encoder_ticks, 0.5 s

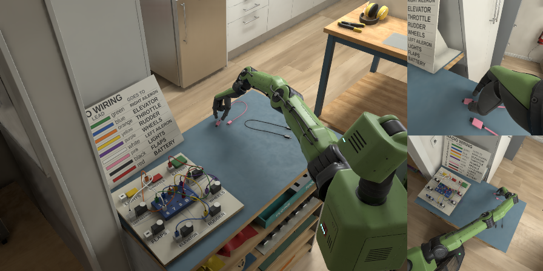R joints -50 93 25 63 146, 311 -752 914, 25 44 -86, 74 -66 -12, 8, tips 15 31 124, 15 64 126, 7 43 74, -10 40 66. Torso joints 616. Base. Camera 469 539 1941, -5 -75 -66, -99 10 -4
1482,3109,2330,2761,3704,8,15,31,124,15,64,126,7,43,74,-10,40,66,616,0,0,2048

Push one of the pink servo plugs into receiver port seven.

1475,3103,2370,2721,3694,8,14,30,124,15,64,126,7,43,74,-10,40,66,616,0,0,2048
